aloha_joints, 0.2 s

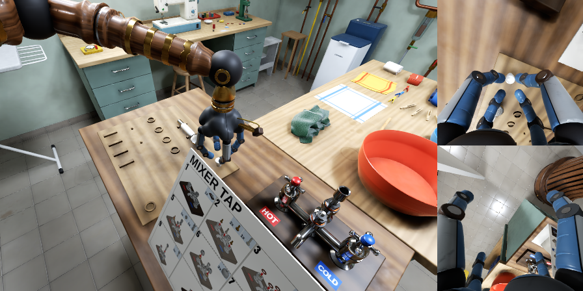R joints -37 104 81 117 73 92 9, 558 -415 323, 0 0 -100, 0 100 0, 195, tips 0 -110 179, 109 0 179, 0 109 179, -109 0 179. L joints 67 89 -103 102 -93 77 -66, 648 445 72, 0 -1 -100, -18 -98 1, 38, tips 0 29 179, 28 0 179, 0 -29 179, -28 0 179. Torso joints 350. Base. Camera 439 43 569, 32 62 -71, 91 -41 4
[1.177, 1.562, -1.804, 1.772, -1.623, 1.339, -1.152, 0.19, 0.000, 0.029, 0.179, 0.028, 0.000, 0.179, 0.000, -0.029, 0.179, -0.028, 0.000, 0.179, -0.639, 1.816, 1.407, 2.036, 1.282, 1.603, 0.148, 1.00, 0.000, -0.110, 0.179, 0.109, 0.000, 0.179, 0.000, 0.109, 0.179, -0.109, 0.000, 0.179, 0.350, 0.000, 0.000, 0.000]

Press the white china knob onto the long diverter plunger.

[1.177, 1.559, -1.808, 1.774, -1.629, 1.335, -1.150, 0.19, 0.000, 0.029, 0.179, 0.028, 0.000, 0.179, 0.000, -0.029, 0.179, -0.029, 0.000, 0.179, -0.640, 1.815, 1.407, 2.038, 1.282, 1.603, 0.148, 1.00, 0.000, -0.110, 0.179, 0.109, 0.000, 0.179, 0.000, 0.109, 0.179, -0.109, 0.000, 0.179, 0.350, 0.000, 0.000, 0.000]
